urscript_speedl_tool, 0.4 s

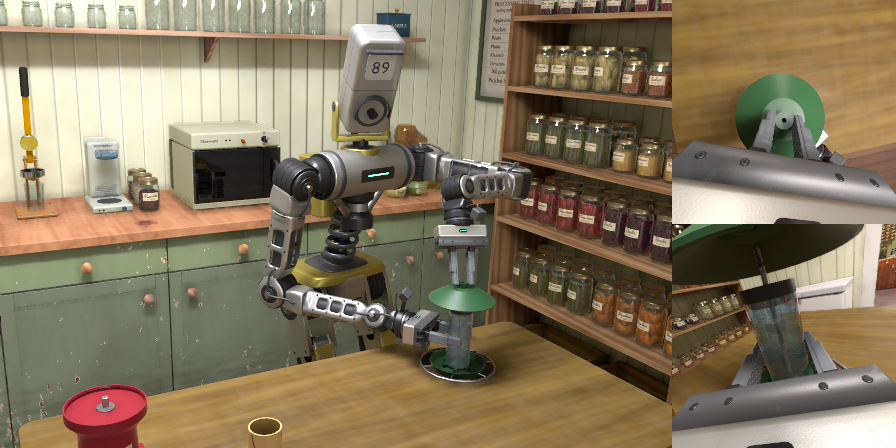R 298 637 1425, 87 0 -49, -49 0 -87, 53. L 293 502 1429, 4 90 -43, -100 0 -10, 24. Base. Camera 717, 1 26 97, 100 -2 0

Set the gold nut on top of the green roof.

speedl(in_tool([0.000, 0.000, 0.000, 0.00, 0.00, 0.00]), a=5) # right
rq_move(147) # right
speedl(in_tool([-0.012, 0.000, 0.020, 0.00, 0.00, 0.00]), a=5) # left
rq_move(223) # left
set_base([0.000, 0.000, 0.000])
